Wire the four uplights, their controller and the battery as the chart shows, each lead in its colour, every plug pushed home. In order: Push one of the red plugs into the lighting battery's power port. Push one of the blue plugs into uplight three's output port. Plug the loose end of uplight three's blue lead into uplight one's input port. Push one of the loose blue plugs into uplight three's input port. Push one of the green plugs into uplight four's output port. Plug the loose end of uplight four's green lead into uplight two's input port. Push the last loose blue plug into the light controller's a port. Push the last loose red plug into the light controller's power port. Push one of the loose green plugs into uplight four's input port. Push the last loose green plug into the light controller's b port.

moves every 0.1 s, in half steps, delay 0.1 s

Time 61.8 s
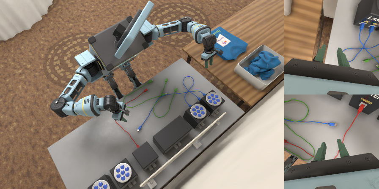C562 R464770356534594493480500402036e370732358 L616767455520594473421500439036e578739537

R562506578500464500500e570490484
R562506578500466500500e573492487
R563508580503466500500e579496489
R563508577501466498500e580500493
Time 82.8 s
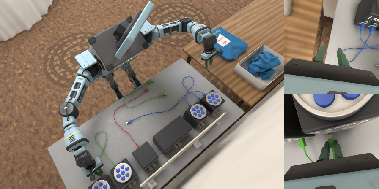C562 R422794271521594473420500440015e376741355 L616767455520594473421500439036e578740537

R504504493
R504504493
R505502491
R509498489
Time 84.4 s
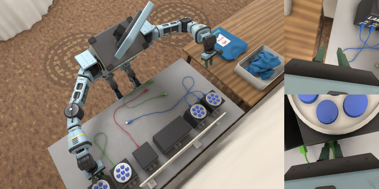C562 R424794267521594473420500440015e384742354 L616767455520594473421499439036e578740537

hold
hold
R500496500
R498478506
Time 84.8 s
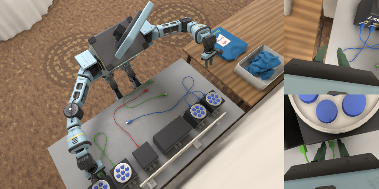C562 R424794267521594472420500440036e384742354 L616767455520594473421499439036e578740537

R497458516500502500500e472474507
R498450536500514500500
R503450554500528500500
R510460570502536501500
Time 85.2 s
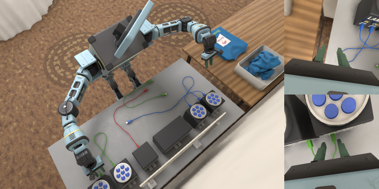C562 R424785273519594470416500446036e377737355 L616767455520594473421500439036e578738537

R524466585501542498500
R533478593501546498500
R539484595500548500500
R542490598500548500500e497488500
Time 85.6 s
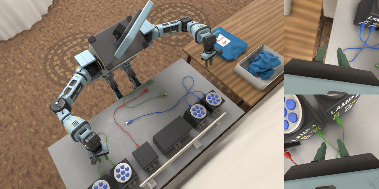C562 R429778291509594466403500476036e366734359 L616767455520594473421499439036e578739537

R543496596503546500500e510488495
R546500593503546500500e525490490
R547502595503546500500e537492488
R549504596500548500500e546492487
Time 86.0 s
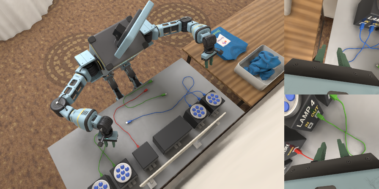C562 R439777313497594465401501512036e367732359 L616767455520594473421499439036e578739537

R548506593500548500500e554494484
R548510593503546500500e562492488
R548512593503546500500
R550516592500548500500
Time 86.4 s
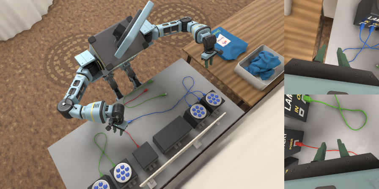C562 R449779333485594469411501546036e378731355 L616767455520594473421500439036e578739537

R548522590500548500500e577492491
R546528583501546498500e575484497 Le500498503
R543534575501546498500e569492500
R532540557500538500500e558496501
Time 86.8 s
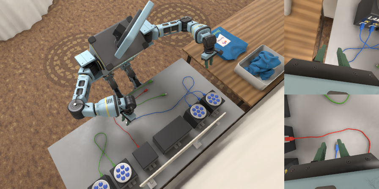C562 R460785353475594476433501574036e395729354 L616768455520594473421500439036e578738537

R518536531500526500500e536496502 Le501504496
R507526514501514498500e513502501
hold
R500502500
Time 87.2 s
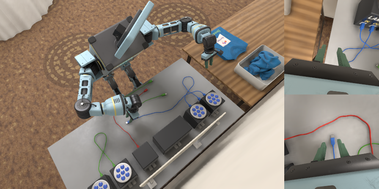C562 R463791359472594481446501584036e404729354 L616768455520594473421500439036e578739537

hold
hold
R500510500
R502526501
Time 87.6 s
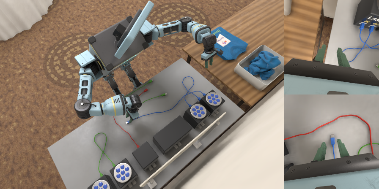C562 R463791359472594481446501584036e404729354 L616767455520594473421499439036e578739537

R500540503502498501500
R500548500
R500544500
R500530500
